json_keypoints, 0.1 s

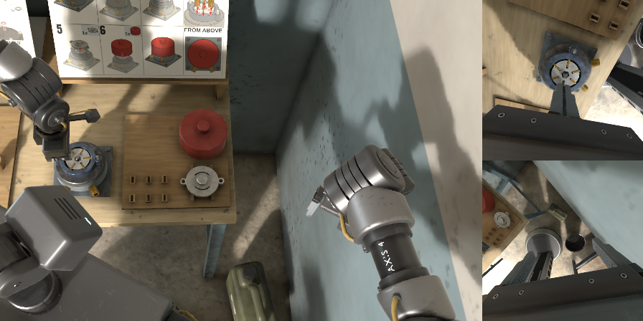R 401 -374 341, 0 0 -100, 0 -100 0, 110. L 355 244 103, 0 0 -100, -83 -56 0, 3. Camera 17 -257 1210, 43 11 -90, 44 -89 10
{"right": {"points": [401.5, -373.6, 461.3, 401.5, -308.6, 341.3, 401.5, -438.6, 341.3]}, "left": {"points": [354.9, 243.9, 222.8, 345.1, 237.3, 102.9, 364.0, 250.1, 102.8]}}

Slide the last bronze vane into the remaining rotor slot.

{"right": {"points": [401.5, -373.9, 461.2, 401.5, -308.9, 341.2, 401.4, -438.9, 341.1]}, "left": {"points": [354.2, 244.4, 221.7, 345.6, 238.6, 101.8, 362.1, 249.9, 101.7]}}
